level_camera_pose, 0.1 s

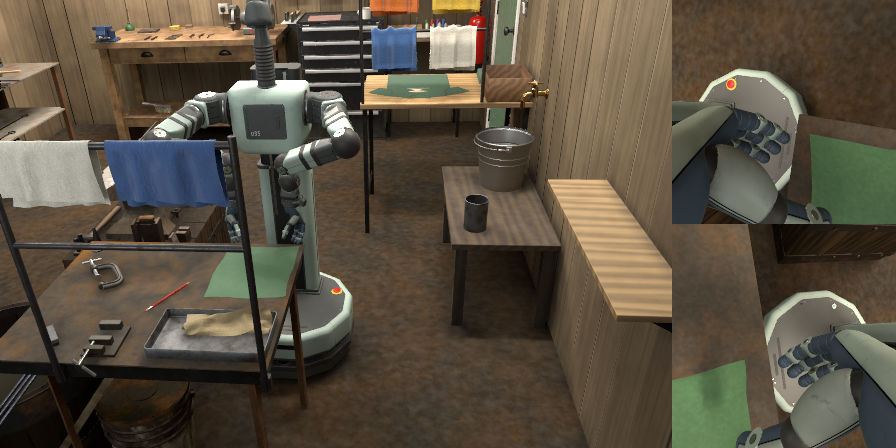R -384 976 1740, 26 79 -55, -35 61 71, 63, tips 12 2 104, 18 78 105, 4 78 105, -11 78 103. L -196 976 1718, -38 78 -49, -50 -62 -60, 63, tips 12 -1 104, 18 -78 105, 3 -77 105, -11 -78 102. Base. Camera 1724, -2 47 88, 100 4 0
R404744685526579445465561571063t500500500i500500500m500500500r500500500 L451744679462578451450438440063t500500500i500500500m500500500r500500500 B500500500

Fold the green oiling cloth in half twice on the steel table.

R403745684526579445466561571069t500497500i500503500m500503500r500502500 L452745679462578451450438440070t500503500i500497500m500497500r500497500
